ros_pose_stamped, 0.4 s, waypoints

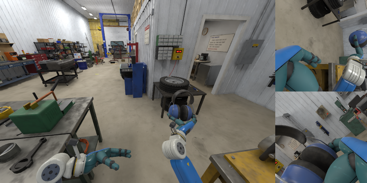R 566 -251 1178, 100 0 0, 0 -100 0, 96, tips 15 -22 117, 21 114 116, 4 113 120. L 341 58 1151, -23 -97 12, -72 25 64, 96, tips 15 12 123, 21 -106 124, 4 -106 125. Base. Head 0 27. Camera 143 1 1545, 89 0 -45, 0 -100 0
right_pose: {position: {x: 0.5665, y: -0.2509, z: 1.1782}, orientation: {x: -0.707, y: -0.002, z: -0.708, w: 0.001}}
right_gripper: {position: 0.0960}
right_thumb: {thumb_x: 0.0150, thumb_y: -0.0224, thumb_z: 0.1173}
right_index: {index_x: 0.0206, index_y: 0.1144, index_z: 0.1162}
right_middle: {middle_x: 0.0037, middle_y: 0.1133, middle_z: 0.1205}
left_pose: {position: {x: 0.3405, y: 0.0579, z: 1.1506}, orientation: {x: 0.566, y: -0.346, z: 0.234, w: 0.711}}
left_gripper: {position: 0.0960}
left_thumb: {thumb_x: 0.0151, thumb_y: 0.0120, thumb_z: 0.1231}
left_index: {index_x: 0.0212, index_y: -0.1056, index_z: 0.1242}
left_middle: {middle_x: 0.0041, middle_y: -0.1062, middle_z: 0.1253}
base: {forward: 0.0000, left: 0.0000, turn_left: 0.000}
head: {pan: 0.001, tilt: 0.470}

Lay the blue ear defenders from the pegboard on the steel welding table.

right_pose: {position: {x: 0.5671, y: -0.2515, z: 1.1781}, orientation: {x: -0.706, y: -0.002, z: -0.708, w: 0.000}}
right_thumb: {thumb_x: 0.0150, thumb_y: 0.0026, thumb_z: 0.1243}
right_index: {index_x: 0.0200, index_y: 0.1014, index_z: 0.1197}
right_middle: {middle_x: 0.0048, middle_y: 0.0949, middle_z: 0.1235}
left_pose: {position: {x: 0.3411, y: 0.0573, z: 1.1504}, orientation: {x: 0.566, y: -0.346, z: 0.234, w: 0.711}}
base: {forward: 0.0763, left: 0.0000, turn_left: 0.008}
